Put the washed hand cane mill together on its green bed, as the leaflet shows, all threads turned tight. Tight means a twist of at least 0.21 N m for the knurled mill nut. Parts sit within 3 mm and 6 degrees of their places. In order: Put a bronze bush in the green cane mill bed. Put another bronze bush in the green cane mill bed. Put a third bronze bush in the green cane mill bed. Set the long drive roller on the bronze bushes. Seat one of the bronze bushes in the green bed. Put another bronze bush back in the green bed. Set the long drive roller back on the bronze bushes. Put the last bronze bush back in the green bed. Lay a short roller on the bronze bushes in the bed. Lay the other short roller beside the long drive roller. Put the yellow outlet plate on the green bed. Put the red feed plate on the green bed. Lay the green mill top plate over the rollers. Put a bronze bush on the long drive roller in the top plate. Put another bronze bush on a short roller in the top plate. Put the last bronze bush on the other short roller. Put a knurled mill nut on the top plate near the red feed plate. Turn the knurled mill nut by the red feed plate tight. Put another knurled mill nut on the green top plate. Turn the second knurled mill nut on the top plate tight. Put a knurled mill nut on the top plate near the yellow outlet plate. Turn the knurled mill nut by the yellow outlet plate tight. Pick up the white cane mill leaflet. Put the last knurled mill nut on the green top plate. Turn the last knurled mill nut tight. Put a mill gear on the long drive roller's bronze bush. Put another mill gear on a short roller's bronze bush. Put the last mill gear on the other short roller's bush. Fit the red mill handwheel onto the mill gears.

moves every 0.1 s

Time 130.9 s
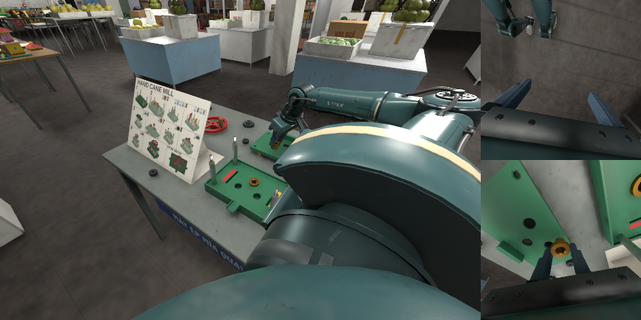C542 R534605393481595524423500437034e591542323 L401563205500600500442500419110e403532134 E446541

B463500499
B478500499
hold
hold
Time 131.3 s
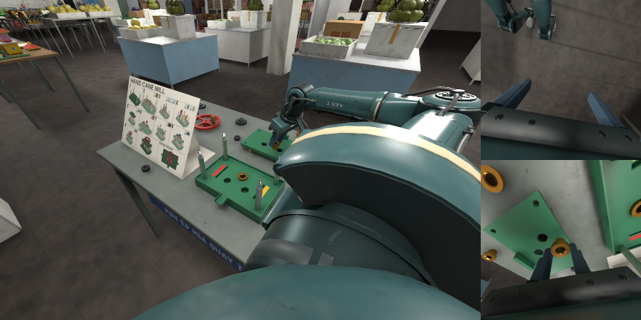C542 R533605393481595524423500437034e591542323 L401563205500600500442500419110e403532134 E446541

hold
hold
hold
hold
hold
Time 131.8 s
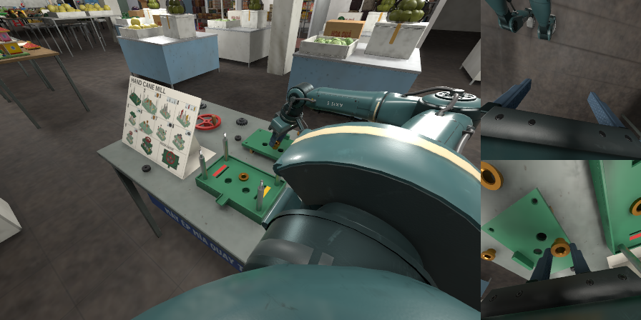C542 R533605393481595524423500437034e591542323 L401564205500600500442500419110e403532134 E446541

R492500494
R483500486
R471499477
R461499470
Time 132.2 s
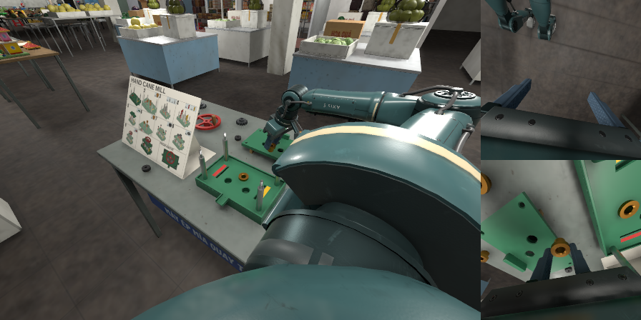C542 R526605388481595524422500437034e591541324 L401564205500600500442500419110e403532134 E446541

R455500465e490500511
R452500463e486502516
R452501463e481501521
R452503463e476500524
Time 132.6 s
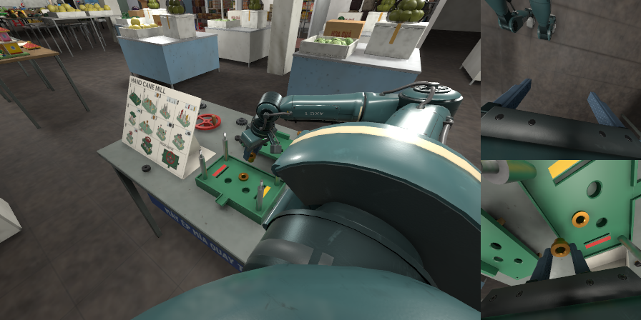C542 R506605373481595524423501437034e585541331 L401563205500600500442500419110e403532134 E446541

R455505464
R460506468
R474510479
R488513491
